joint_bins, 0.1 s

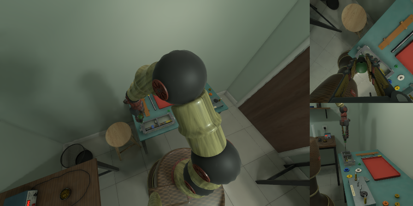R joints -30 11 25 110 -1 34 154, 438 236 964, 0 -1 -100, 85 -53 1, 31. Torso joints 259. Base. Camera 46 184 1737, 55 -8 -83, -15 -99 0

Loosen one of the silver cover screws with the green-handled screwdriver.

128 127 129 129 128 127 83 0 128 128 128 128
